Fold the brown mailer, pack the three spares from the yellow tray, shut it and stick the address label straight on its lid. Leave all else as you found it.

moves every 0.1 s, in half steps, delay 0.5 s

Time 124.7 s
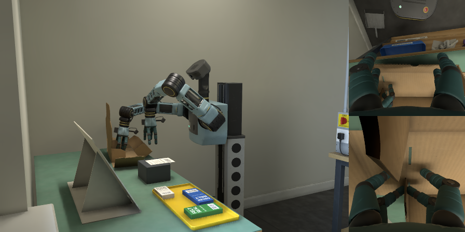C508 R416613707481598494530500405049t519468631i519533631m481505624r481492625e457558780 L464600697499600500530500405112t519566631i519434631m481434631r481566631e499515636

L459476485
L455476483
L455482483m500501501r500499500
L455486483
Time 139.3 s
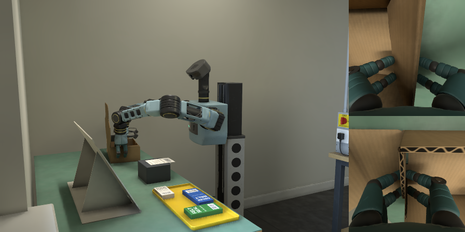C508 R416612705481598494530500405000t518490628i519504625m481505624r481492625e457558779 L427612653497599511529511405034t519524611i519474614m481474614r481523611e493540609

Lt500494498i500508495m500508495
Lr500494498
Li500508495m500508495r500495498
R500500500500500500500 L501500498t500497498i500508495m500508495r500495498
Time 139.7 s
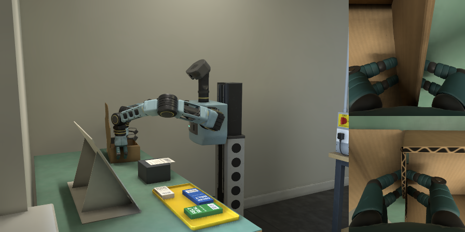C508 R416612705481598494530500405000t518490628i519504625m481505624r481492625e457558779 L427615651500600500529500404023t519519607i519479609m481479609r481517606e491540613

Li500509494m500509494r500494498
Lt500497498m500509494
Li500509494m500509494r500494497
Lt500496498i500509494m500510494r500493497
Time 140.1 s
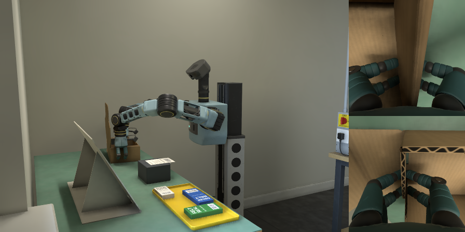C508 R416612705481598494530500405000t518490628i519504625m481505624r481492625e457558779 L428616650500600499529499404017t519515606i519481607m481481607r481514605e491540613

Lt500496497i500510493m500510493r500493496
R503504499 L504498500m500510493
R503510499501500498500 L505500498t500496497i500510493m500511493r500492496
L506500496i500511492m500511492r500492496
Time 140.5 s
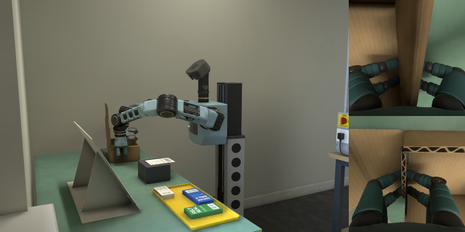C508 R416612705481598494530500405000t518490628i519504625m481505624r481492625e457558779 L427616650500600499529499404016t519514606i519482607m481482607r481513605e491540613

R502510501 Lt500495496r500492495
R502510501 Li500511491m500511491r500491495
Li500512491m500512491
Li500512490m500512490r500491495
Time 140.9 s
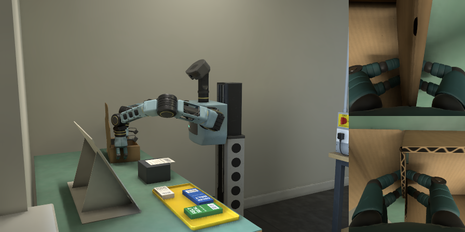C508 R416612705481598494530500405000t518490628i519504625m481505624r481492625e457558779 L428616650500600499529499404014t519513606i519483607m481483607r481513604e491540613

Lt500495496
Lt500495495i500512489m500513489r500490494
Li500513489
L502498501504500502500t500495495
